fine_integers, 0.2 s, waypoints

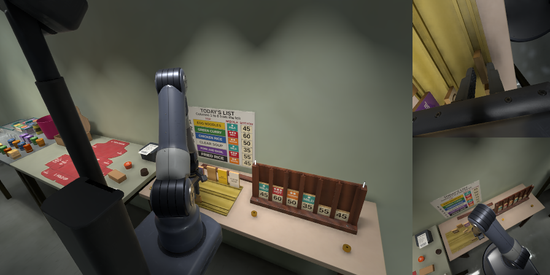R 336 134 48, 1 0 -100, -100 0 -1, 22. Base. Camera -293 -367 764, 75 48 -46, 49 -87 -11
33639,13381,4787,-22186,22227,-110,2175,0,0,0

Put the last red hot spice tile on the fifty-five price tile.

33638,13419,3767,-22165,22212,-152,2175,30,2,9
